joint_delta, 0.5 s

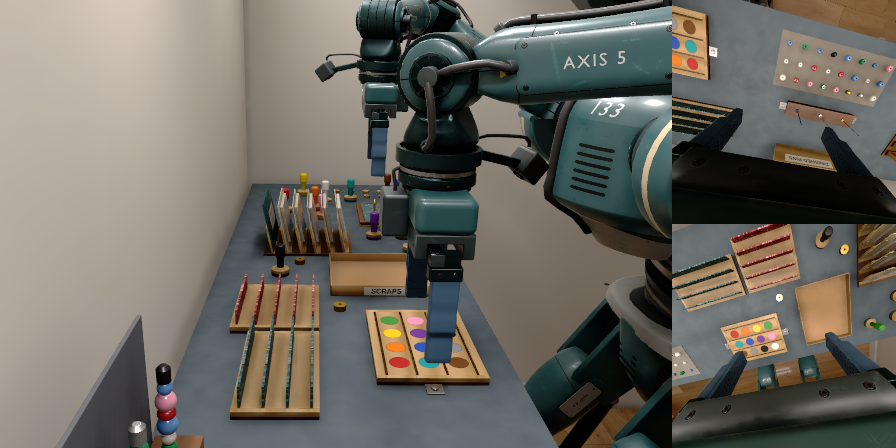R joints 124 28 -104 101 -60 88 -109, 410 -80 262, 0 0 -100, -2 -100 0, 110. L joints -21 121 24 108 117 -81 28, 400 369 221, 0 0 -100, 0 100 0, 110. Torso joints 342. Base. Camera 495 853 466, -2 -95 -32, -100 2 2

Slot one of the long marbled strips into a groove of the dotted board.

R517665453591463515495500 L499500500501499501500500 T501 B500500500
